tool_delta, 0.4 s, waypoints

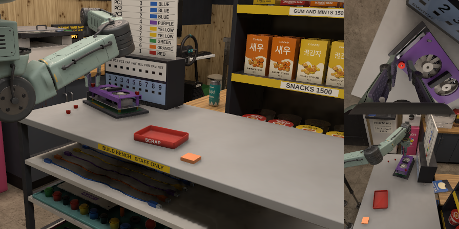R -298 310 1452, 0 100 0, 100 0 -9, 22. Base. Camera 400, 1 29 96, 100 -4 0

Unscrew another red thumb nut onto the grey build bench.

R499500500500499612500 B500500500
